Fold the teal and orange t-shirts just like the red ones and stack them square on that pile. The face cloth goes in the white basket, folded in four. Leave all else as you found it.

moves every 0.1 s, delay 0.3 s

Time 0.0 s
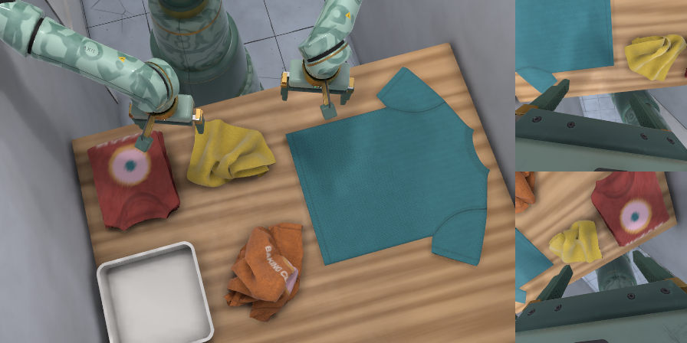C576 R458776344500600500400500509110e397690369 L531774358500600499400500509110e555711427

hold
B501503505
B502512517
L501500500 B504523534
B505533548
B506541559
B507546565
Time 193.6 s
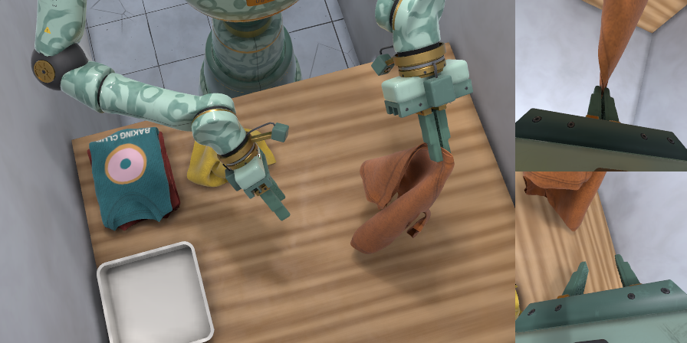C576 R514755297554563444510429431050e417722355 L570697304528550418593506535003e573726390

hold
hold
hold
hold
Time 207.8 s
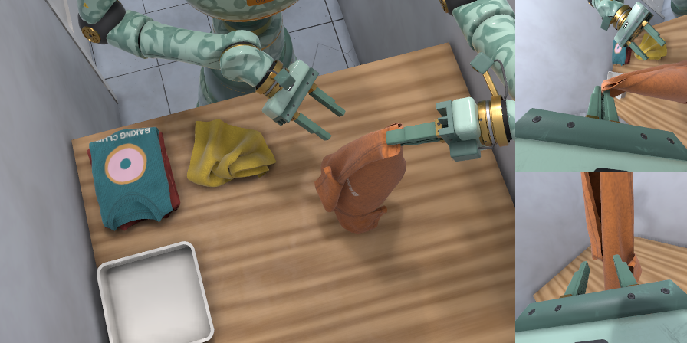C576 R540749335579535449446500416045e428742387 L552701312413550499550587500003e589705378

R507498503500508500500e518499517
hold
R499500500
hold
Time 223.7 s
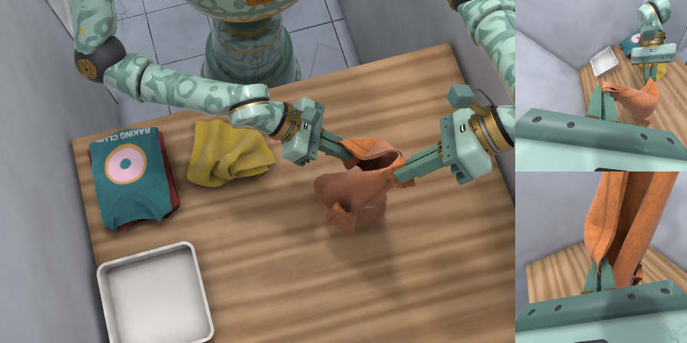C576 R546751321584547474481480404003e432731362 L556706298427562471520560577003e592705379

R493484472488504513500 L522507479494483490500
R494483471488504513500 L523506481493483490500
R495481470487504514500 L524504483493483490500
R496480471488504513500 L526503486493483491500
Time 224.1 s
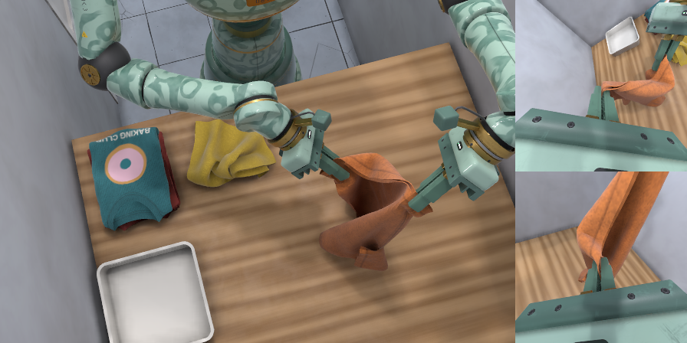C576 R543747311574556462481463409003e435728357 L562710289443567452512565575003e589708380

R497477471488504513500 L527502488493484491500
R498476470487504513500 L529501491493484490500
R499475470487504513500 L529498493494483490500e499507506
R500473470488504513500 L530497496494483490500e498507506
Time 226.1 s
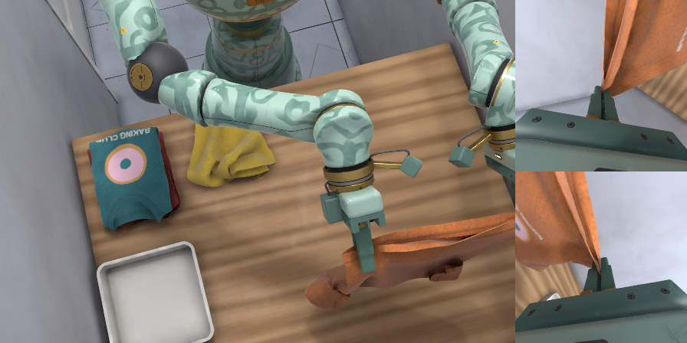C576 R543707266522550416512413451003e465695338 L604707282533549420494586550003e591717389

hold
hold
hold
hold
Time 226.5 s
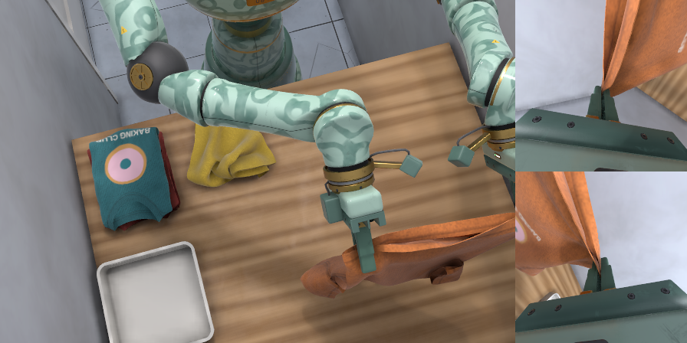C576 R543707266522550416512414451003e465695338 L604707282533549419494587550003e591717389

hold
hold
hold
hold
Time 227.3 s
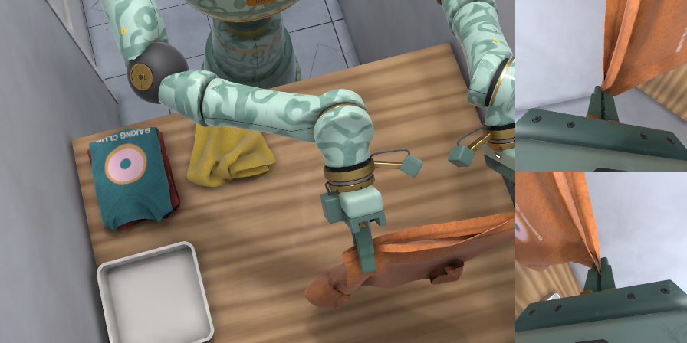C576 R543707266522550416512414451003e465695338 L604707282533549419494586550003e591717389

hold
hold
hold
hold
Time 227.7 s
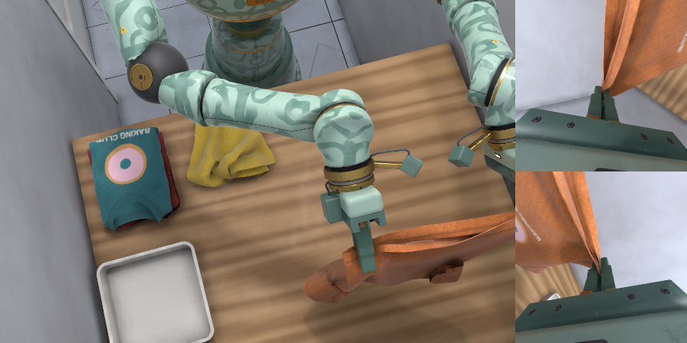C576 R543707266522550416512414451003e465695338 L604707282533549419494587550003e591717389

hold
hold
hold
hold
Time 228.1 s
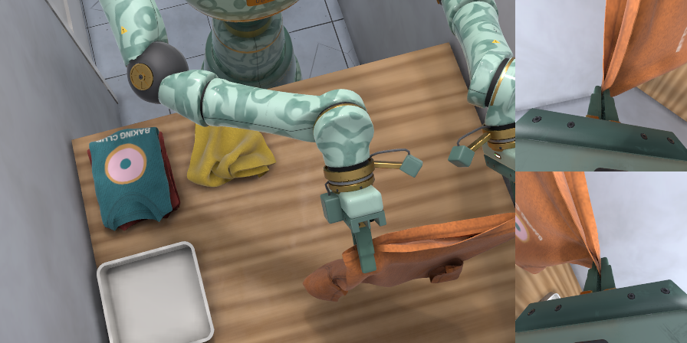C576 R543707266522550416512414451003e465695338 L604707282533549419494587550003e591717389

hold
hold
hold
hold
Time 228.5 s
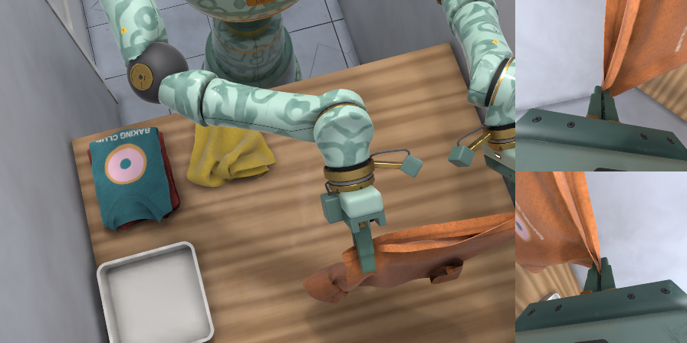C576 R543707266522550416512414451003e465695338 L604707282533549419494586550003e591717389

hold
hold
hold
hold
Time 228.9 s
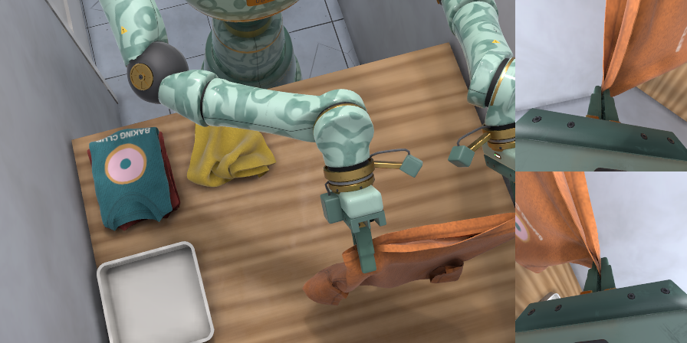C576 R543707266522550416512414451003e465695338 L604707282533549419494586550003e591717389

hold
hold
R502508495 L502507498
R505517489 L504515495500500501500
R507527487 L505524493
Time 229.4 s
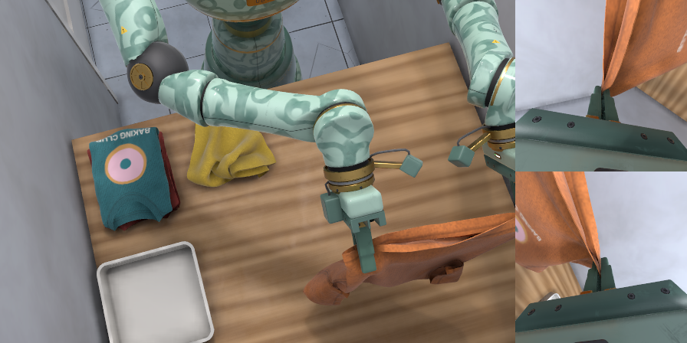C576 R543707266522550416512414451003e465695338 L604707282533549419494586550003e591717389

R508533488 L506530494
R506536492 L504532497499501501500
R503534498 L502531501
R500532505 L499530507
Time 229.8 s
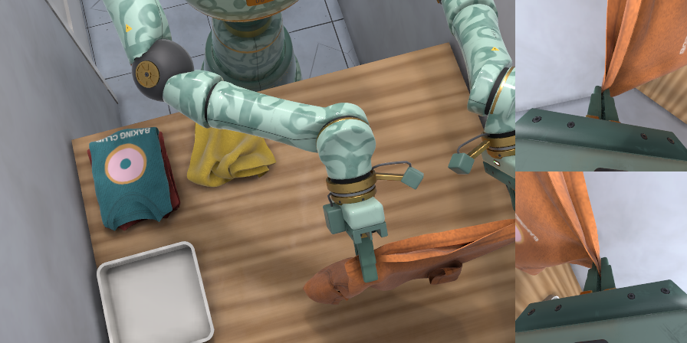C576 R545714262521550416512414451003e468695339 L606713280533549419493586550003e591717389

R497530513 L497529513
R493527522 L494527522
R491526529 L491525529500500501500e497521529
R490525532501500501500e481523506 L491523532501500501500
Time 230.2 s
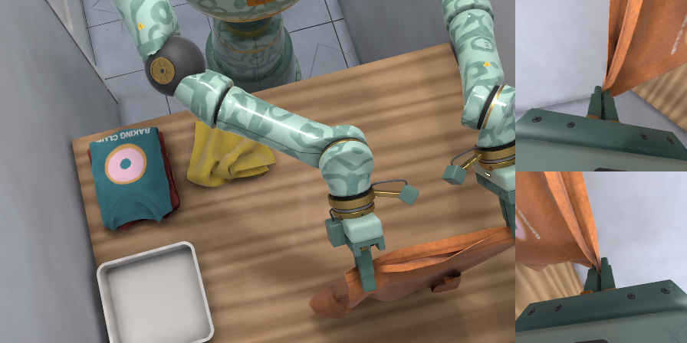C576 R547728260522550416512414451003e471698342 L607726279532549419493587550003e592721394

R491524531502500501500 L491523531502500501500
R491523530503500501500 L491523530503499501500
R491524530503500501500 L492523531503499501500
R491523531503500501500 L492522531503500501500
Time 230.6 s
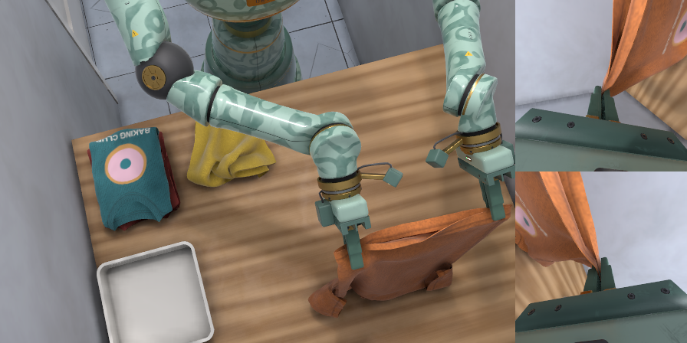C576 R544739271522551417513414451003e464708344 L604737290531550419492586550003e591728405

R491523531503500501500 L492523531504500501500
R492524530504500502500 L491524529504500501500
R492526528504500502500 L492525528504500501500
R492527528504500501500 L492526528504499501500
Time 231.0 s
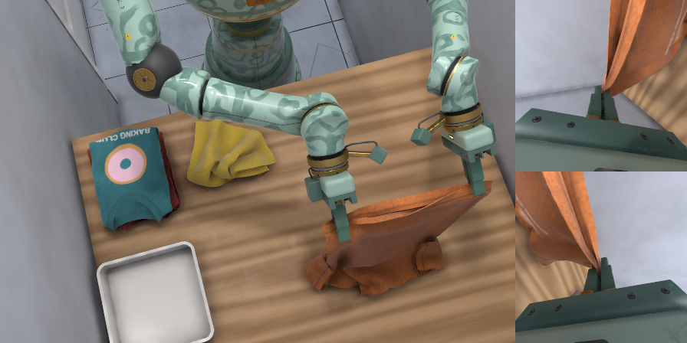C576 R540749284521554419514416447003e459717349 L601747303531553421491584553003e591733417

R492527528504500501500e492513511 L492526528504499501500
R492527527504500501500 L492527527504500501500
R492527527504500502500 L492527527504500502500
R493528527505500502500 L492527526504500502500
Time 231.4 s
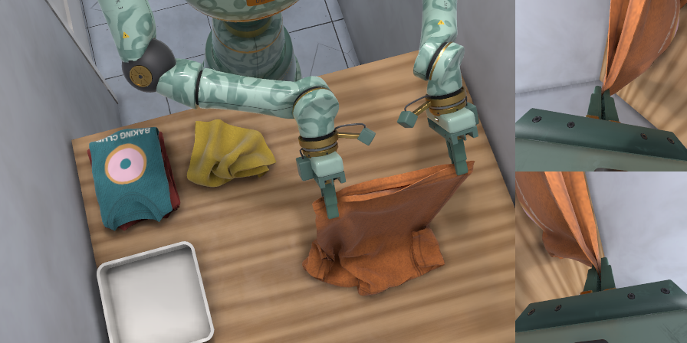C576 R537760296520559422515419443003e455724355 L598757315530558425490581558003e590736428

R493529527505500502500 L492528527505499501500
R492529527505500501500 L492528527506499501500
R492528526505500501500 L493527526505500502500
R492529527505500502500 L493528526505500502500
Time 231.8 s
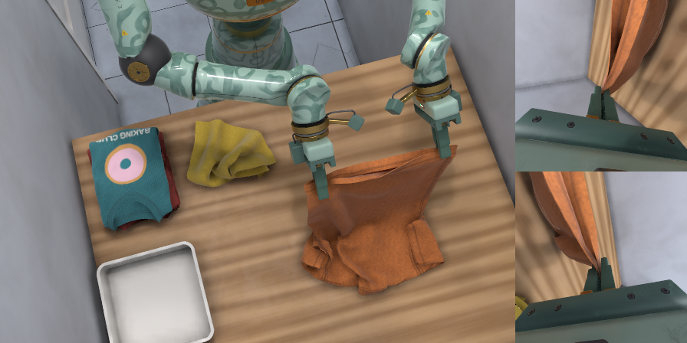C576 R534771307519564426516423438003e452729360 L595769326529563428488577562003e588737437

R492530527505500502500 L493529526505500501500
R493529526505500501500e496506510 L492528526506499501500
R492529526506500501500 L492529527506499502500
R492528527507500502500 L492529527507499502500
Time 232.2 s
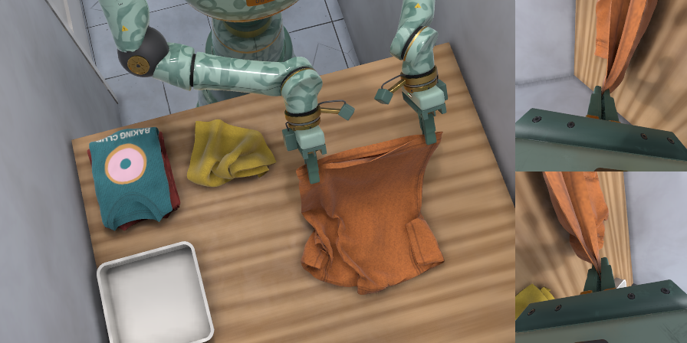C576 R531783318518570430518428433003e450733366 L592781337528569433486572568003e587738445

R492528527508500503500 L492529528507500502500
R493527527508500502500 L492528528508500502500
R492527527508500502500 L493529528508500503500
R492526528509500502500 L492528527509499503500
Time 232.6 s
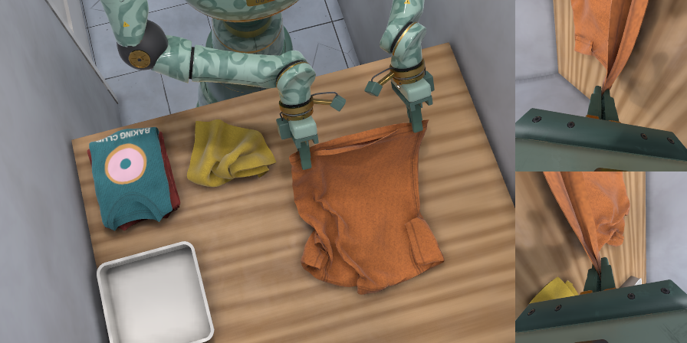C576 R528795329516575436519434427003e449736371 L589793348528574439484566574003e585738452

R492526528509500503500 L492528528509499503500
R492525528510499503500 L491527529510499503500
R492525529511499503500e500502507 L491527531510500503500
R491523530511500503500e501502506 L491525531511500503500
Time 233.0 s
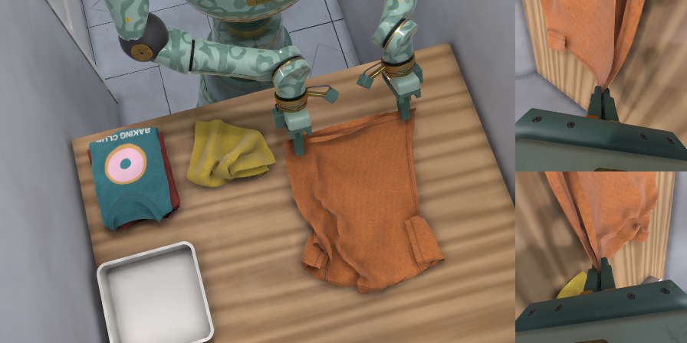C576 R525807341514583445521444420003e449738376 L586805359525582448482557580003e583737456

R491522530512500503500 L491524532512499503500
R491520532513500503500 L490523534513499504500
R491518533513500504500 L490520534512499504500
R492513527510500503500 L492514528510499503500
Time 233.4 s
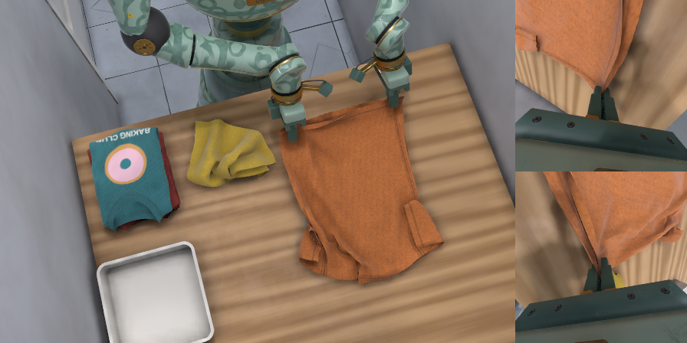C576 R523816351511589456523455414003e449740380 L583815370522588459480546587003e582737458

R494509521507500502500 L494510521508500502500e494500505
R496504511504500501500 L496505512e495500503
hold
L500501501
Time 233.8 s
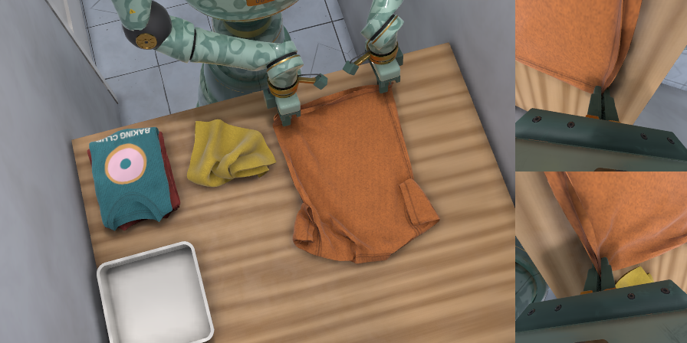C576 R519825365507596473525473407003e450741384 L579824385518595476477528593003e581737460

hold
hold
R500500500
R500500500501500500527 L500500500501500500527
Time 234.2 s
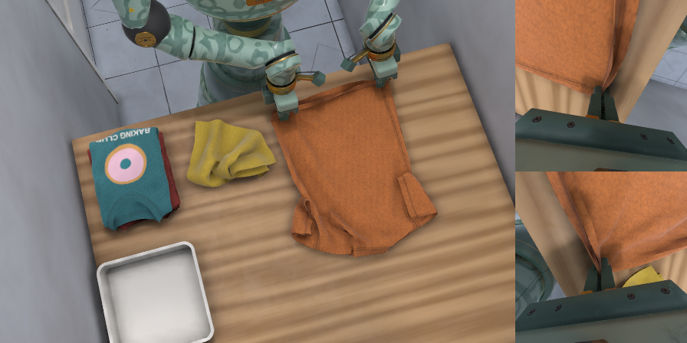C576 R518826368506597477525476406003e449741385 L578826388518596479477525594003e579737461

R500498501503501501500 L500498501503500501500
R499496502505501502500 L500496501505500501500
R498497505508500502500 L500496504506499502500
R496500509511500503500 L498498507506499502500
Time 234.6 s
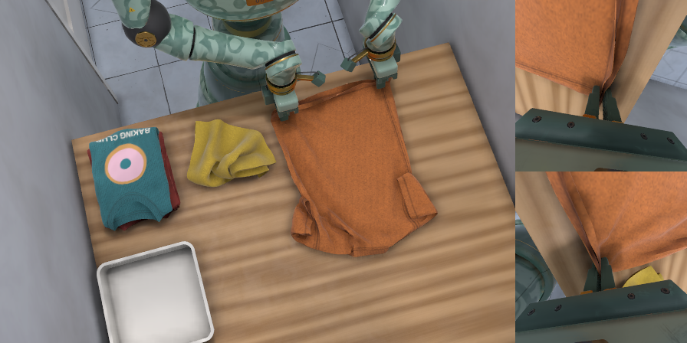C576 R518826368506597477525476406011e449741385 L578826388518596480477524594023e579737461

R494501514511500503500 L497500511506499502500
R494500519511500503500 L496501514506500501500
R491501523511500503500 L495501518506500501500
R492501522510500503500 L495500517505500502500
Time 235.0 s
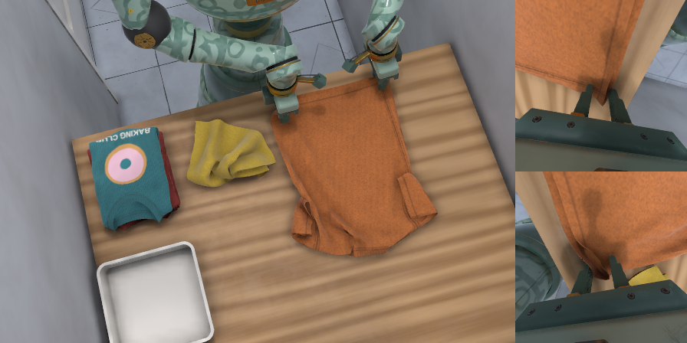C576 R517825370503599488525487404030e450741384 L578825390516598487476516596030e580737460

R495501513506500502500 L497500510
R499500505 L499500504
hold
hold
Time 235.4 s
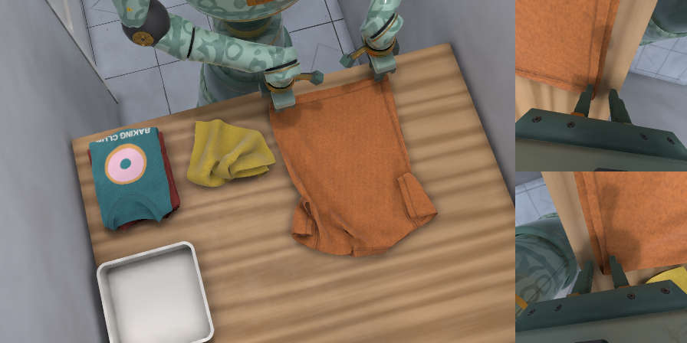C576 R514826379499600503525503403030e449741386 L576825396514599495475508597030e579736462

hold
hold
L500500499
hold
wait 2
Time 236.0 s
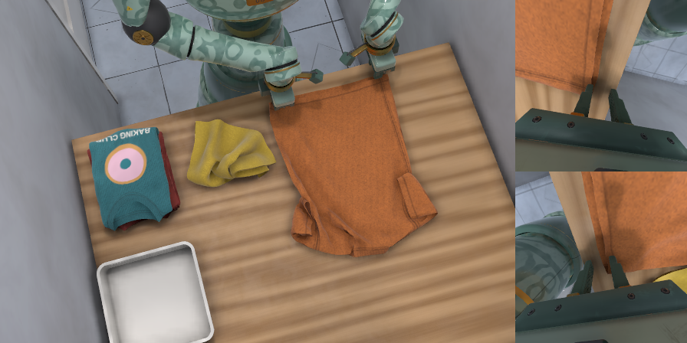C576 R514826380499600505525505403030e449741386 L576825397513599496475507597030e579736463

R499489499 L500490500
R498478496499501499500 L500479499500499499500
R498467489496504498500e483501495 L501468493498496500500
R499462480492507498500 L503462485495493501500
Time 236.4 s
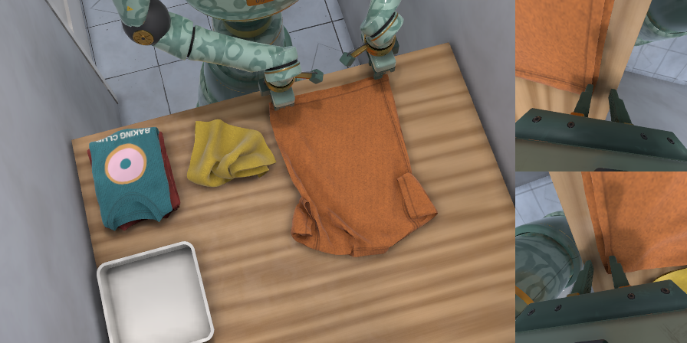C576 R514825380499600505525505403030e449741386 L576825397513599496475507597030e579736462

R502460469489511497500 L507461473492490501500
R504464462488513496500 L510465464491488501500
R505469462491514496500 L509469462492485502500
R505474465494514496500 L508473466493484503497
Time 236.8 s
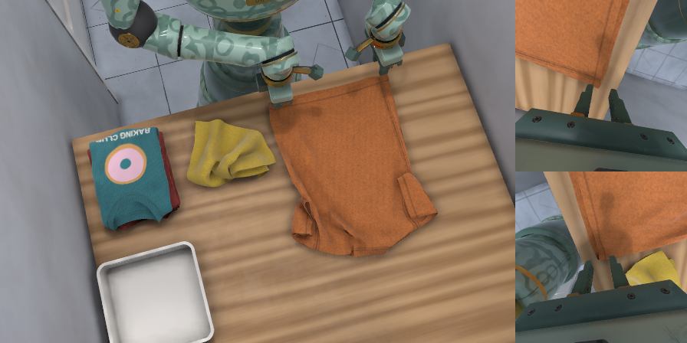C576 R514811374502600497518497402030e443742385 L577811393513599492469512594030e580735466

R505478469496514495500 L507477468493483504500
R505479470496514494503 L507479469493482504497
R505481472496514494500 L506481470494483504500
R505482472496514495500 L505481471494483504500
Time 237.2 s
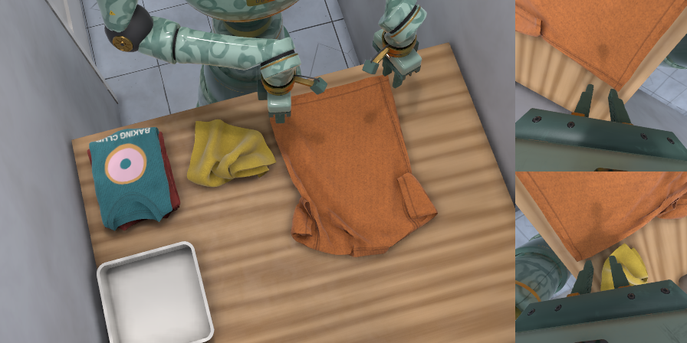C576 R515799359506599485498485401030e441741383 L580799378512598484449520583027e577738461

R505483473497513495500 L504482471493483504500e483508477
R505484474497513494500 L504483471493482504496
R505483474497514494500e504497492 L505484471494482504500
R504483474497514494503 L505484472494483504500
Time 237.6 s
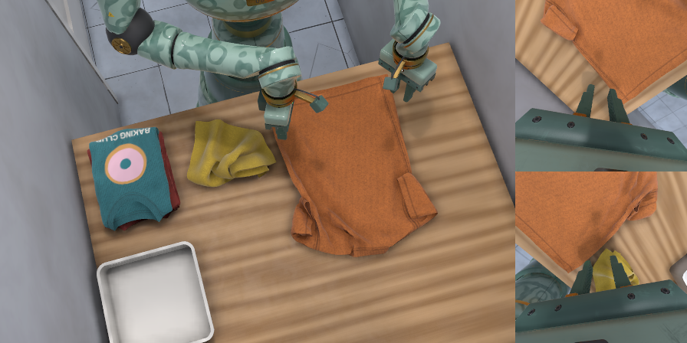C576 R517791347510597478477481405033e442741381 L582791366510597477428523566026e572741452

R504482474496514494500 L504483472493483503500
R504481474497514494500 L504483472494482503497
R505479475500515494500 L504482473496482505500
R504479475502515493500 L505482473499482506500
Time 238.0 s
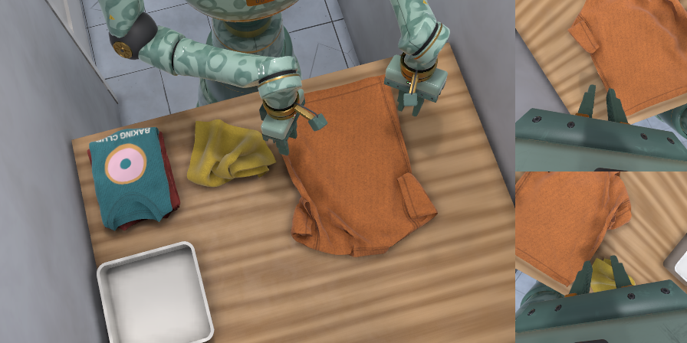C576 R519785336513595472457480412036e444739378 L584784354510595471413523544022e565744441

R505478476503516492500 L504482473500482506500
R504477476504516492500 L503482474501483506497
R504476476504516492500 L503482475501482506500
R504476477504515492500 L504482475500482506500
